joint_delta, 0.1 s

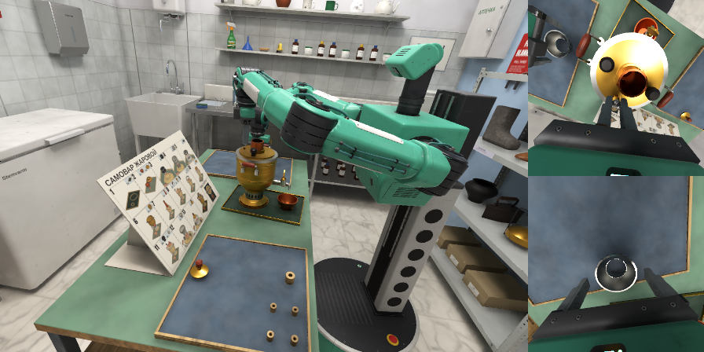R joints 106 47 -111 107 -82 79 -21, 563 -237 89, 0 0 -100, -98 21 0, 102. L joints 106 13 -88 80 105 -98 -103, 606 -12 257, 0 -1 -100, -15 99 -1, 14. Torso joints 536. Base. Camera 557 852 541, -3 -90 -44, -100 0 8

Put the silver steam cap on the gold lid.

L498500499500498501500486 B500500500
